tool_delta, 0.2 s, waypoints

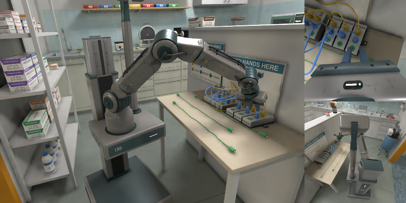R 473 380 805, 45 79 41, 68 -1 -73, 24. Base. Camera 1193, -2 37 93, 100 5 0

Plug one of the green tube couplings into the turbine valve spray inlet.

R484494456505486491500 B500500500
